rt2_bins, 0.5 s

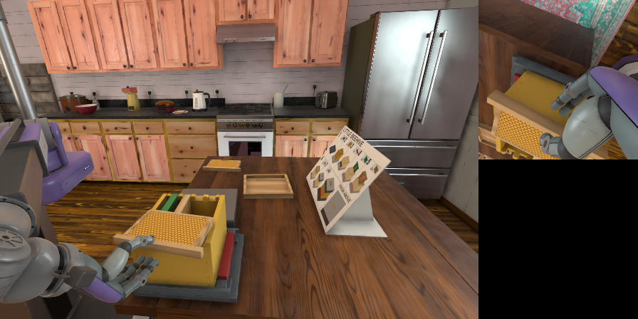R 574 -518 167, 55 83 -11, -4 -10 -99, 34, tips 15 21 122, 21 70 123, 4 70 123, -12 71 120, -28 85 106. Base. Camera 716 -886 494, 8 93 -37, 99 -10 -3

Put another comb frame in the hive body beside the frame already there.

0 130 134 127 155 118 126 170 128 129 128 128 129 128 128 129 128 128 128 128 128 120 129 128 128 128
